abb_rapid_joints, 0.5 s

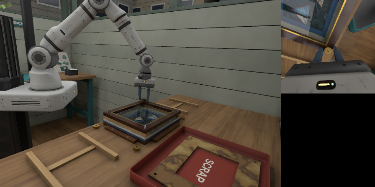R joints -2 39 105 0 37 109, 590 15 77, -1 0 -100, -95 30 1, 36. Torso joints 521. Base. Camera 466 -892 351, 11 96 -26, 99 -10 5
MoveAbsJ [-1.7,39.2,104.5,0.0,36.5,109.3], vmax, fine, tool0;
g_MoveTo 36.0;
Set_torso [520.8];
Set_base [0.0,0.0,0.0];

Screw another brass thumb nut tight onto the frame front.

MoveAbsJ [0.4,38.5,97.5,-0.2,44.2,81.1], vmax, fine, tool0;
g_MoveTo 39.1;
